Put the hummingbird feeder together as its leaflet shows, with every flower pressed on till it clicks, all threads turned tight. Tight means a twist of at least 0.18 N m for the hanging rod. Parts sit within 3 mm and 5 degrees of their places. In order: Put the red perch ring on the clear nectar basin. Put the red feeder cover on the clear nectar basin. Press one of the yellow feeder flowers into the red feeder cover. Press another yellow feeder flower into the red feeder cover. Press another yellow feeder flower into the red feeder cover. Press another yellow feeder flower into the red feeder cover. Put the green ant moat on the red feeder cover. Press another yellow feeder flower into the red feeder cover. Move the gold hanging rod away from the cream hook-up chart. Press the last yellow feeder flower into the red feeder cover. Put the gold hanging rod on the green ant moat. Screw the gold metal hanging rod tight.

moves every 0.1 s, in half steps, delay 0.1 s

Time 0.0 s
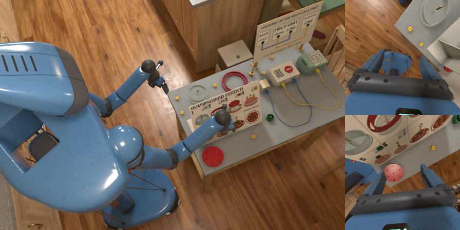C566 R543876387510599512599489505094e473842338 L456876455515599503580490441094e386845409

hold
B501502498
B504509492
B508517484
B513526476
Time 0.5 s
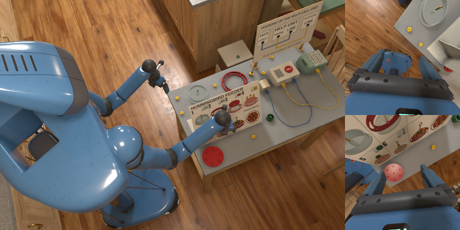C566 R543877386510599512599489503094e471842340 L458876456514599503579490439094e387845413

B517533469
B521540463
R499500506 L499502506 B524546457
B526551452
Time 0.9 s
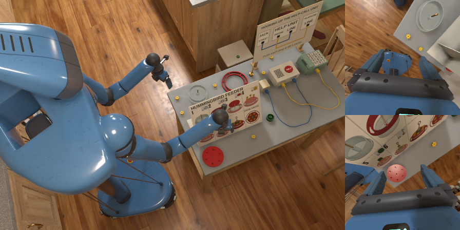C566 R540876388512599510599489490094e464842350 L465876469515599500570490429094e389845432

B528554448
B531557445
B532558444
B531559444
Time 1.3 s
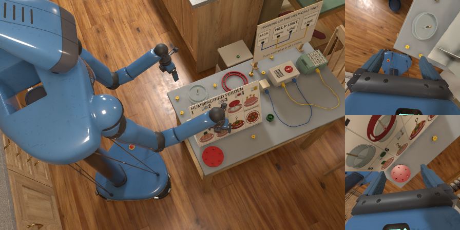C566 R538876389514599508596489475094e456842365 L475876481515599498559490420094e395845458

B531558445
B530556447
B528552450
B525548454
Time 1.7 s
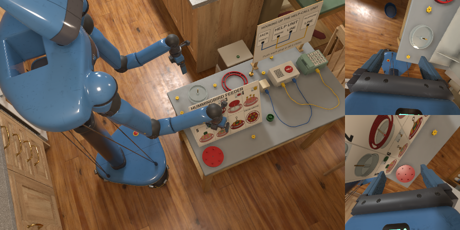C566 R535876393515599505590489458094e451842381 L491877494514599495543489410094e406845483

B522543459
B519537465
B515529472
B511522479
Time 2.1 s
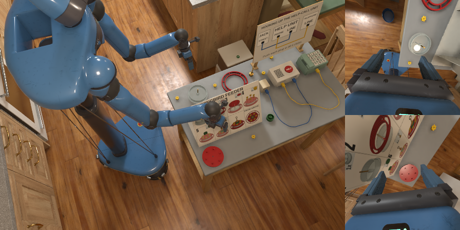C566 R534876394515599504585489449094e449842392 L500877499513599494534489406094e416845498

B506514487
hold
hold
hold
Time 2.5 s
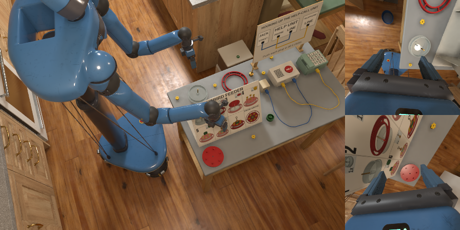C566 R534876394515599504584489448094e449842394 L501876499513599494532490406094e418845501

hold
hold
hold
hold
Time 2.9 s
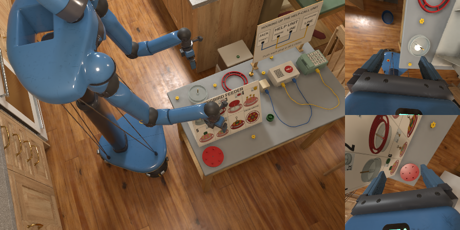C566 R534877394515599504584489448094e448842394 L501877500513599494532490406094e418845501

hold
hold
hold
R496498488503506498500 L510498500502498499460
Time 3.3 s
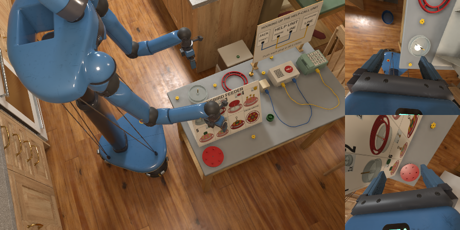C566 R534876394515599504584489448094e449842394 L501876499513599494532490406094e418845501

R496496476507514495500 L527498503504494495460
R492496464511522492500 L552498508507490493460
R490494454516528491500 L573496510512486489460
R489494449516530491500 L589494509514484485460
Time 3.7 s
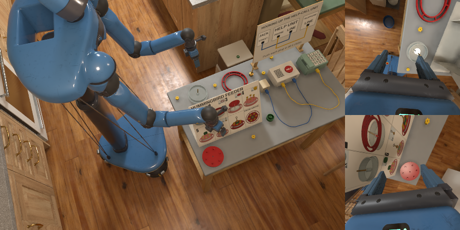C566 R532875386521597509575490434094e444843391 L512876501519598500539493408063e425843501

R491492448515530490500 L597494510515482483460
R491492448515530490500 L601494512515480483465
R489494449516530491500 L600494514516480484500
R489494449516530491500 L600492514516480484500
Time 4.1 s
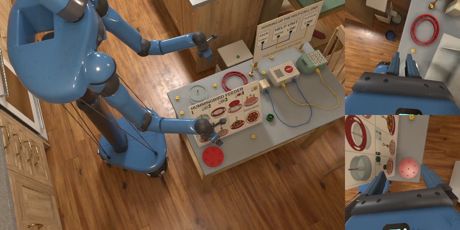C566 R530874373532593515554495416094e439845388 L537875504530594517553498415013e439836499

R489492449515530490500 L598492512515480483500
R492494457511524492500 L591492512515482483500
R494496470508516494500 L579492508512484486500
R497498485505510497500 L558494506509490489500
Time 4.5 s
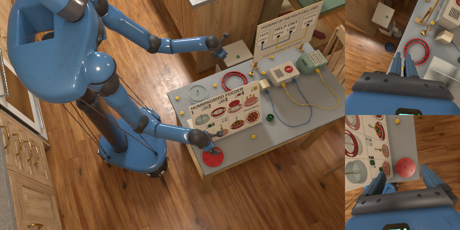C566 R528873365540590517540500408094e436846386 L554874506536589529563500422013e453825496

L535496505506494491500
L515498504
hold
L498500501500500500500
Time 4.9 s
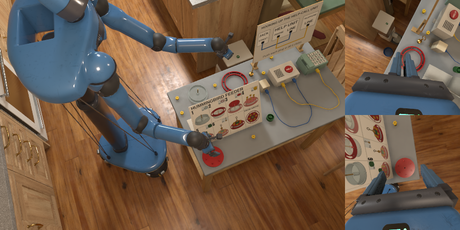C566 R528873365541590517538500408094e435846386 L559873507538586532565500424013e457821495

L497500499
hold
R500506500e500506500 L500506500e500506500
R500516500e500518500 L500516500e500516500
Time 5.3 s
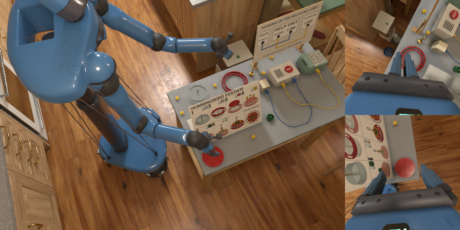C566 R528873365541590517538500408094e435846386 L559874506538587532565500424013e457822495

R500528500e500530500 L500528500e500530500
R500538500e500538500 L500538500e500538500
R500546500e498542501 L500546500e500540500
R500552500e497542502 L500552500e500540500
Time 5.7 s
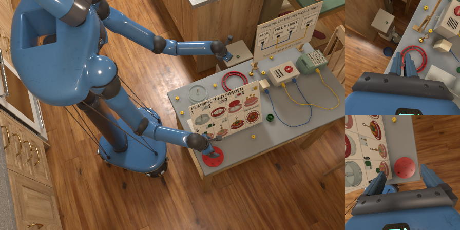C566 R528882365540590517539500408094e435854386 L559882507538587532565500424013e457830495

R500546500e498540501 L500546500e500540500
R500540500e500540500 L498540501e500540500
R497534499e500540500 L498534501e500540500
R497536499e500540500 L500536500e500540500
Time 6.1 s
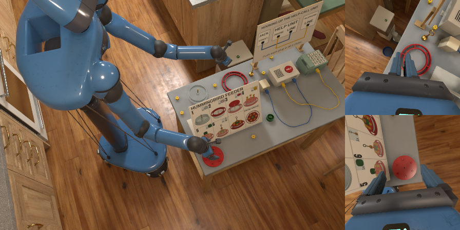C566 R528893365540590517539500408094e435863386 L559893507538587532565500424013e457839495

R500538500e500540500 L500538500e500540500
R500540500e500540500 L500540500e500540500
R500540500e500540500 L500540500e500540500
R500540500e500540500 L500540500e500540500
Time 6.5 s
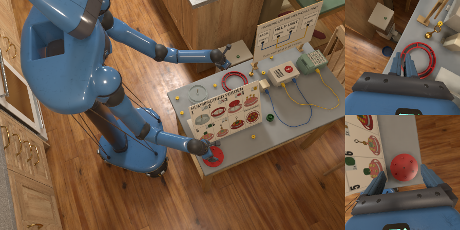C566 R528902365540590517539500408094e435872386 L559902507538587532565500424013e457847495

R500538500e502540499 L500538500e500540500
R500536500e502540499 L500538500e500540500
R500538500e500540500 L499538498e500540500
R500538500e500540500 L497538499e500540500
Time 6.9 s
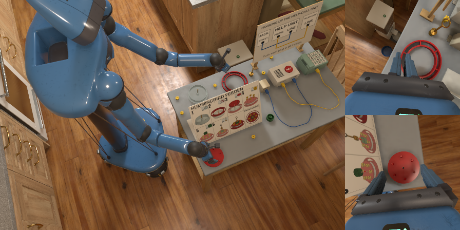C566 R528910365541590517539500408094e435881386 L559910507538587532565500424013e457856495

R500536500e500538500 L498536501e500540500
R500530500e502538499 L500530500e500538500
R498520501e503532498 L500520500e500534500
R498508501 L500508500
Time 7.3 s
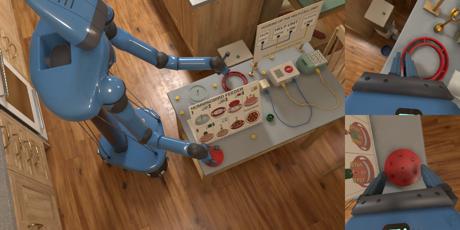C566 R528916365541590517538500408094e435889386 L559917507538587532565500424013e457865495

hold
hold
hold
hold
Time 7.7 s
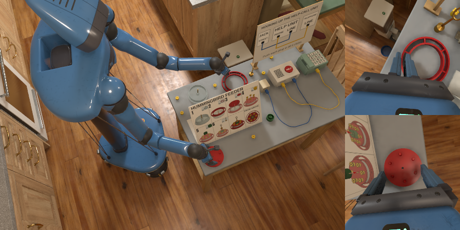C566 R528916365541590517539500408094e435889386 L559917507538587532565500424013e457865495

L501512502
L501522502500502500500
L504526502500504500500
L503528501
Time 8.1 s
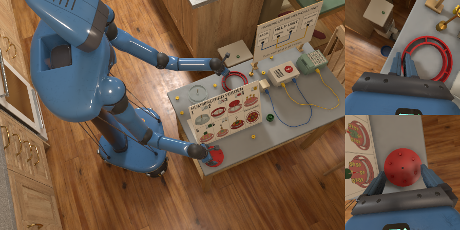C566 R528916365541590517539500408094e435889386 L560922507539587532563500423013e457865495

L501524502
L500518500
L500510500
hold
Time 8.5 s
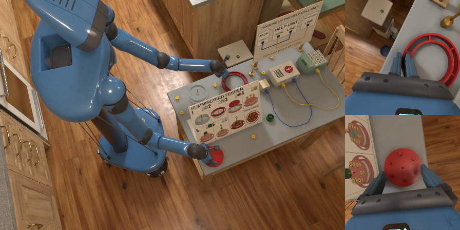C566 R528916365540590517539500408094e435889386 L560925507539587532563500423013e458864495

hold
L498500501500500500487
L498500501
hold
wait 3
